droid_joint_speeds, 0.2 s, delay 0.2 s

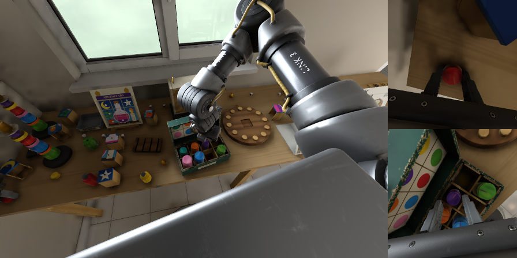R joints 105 11 -127 130 -70 -15 -110, 415 -193 127, 20 -20 -96, -71 -70 0, 39. L joints 76 56 -110 41 -62 17 -102, 490 672 13, 1 0 -100, -6 -100 0, 36. Torso joints 734. Base. Head -20 54. Camera 118 -25 659, 55 -20 -81, -34 -94 0

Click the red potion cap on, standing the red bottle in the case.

[0.00, 0.00, 0.00, 0.00, 0.00, 0.00, 0.00, 0.65, 0.36, 0.22, 0.04, 0.42, -0.31, -0.22, 0.02, 1.00, 0.000, 0.000, 0.000, 0.00, 0.00, 0.00]
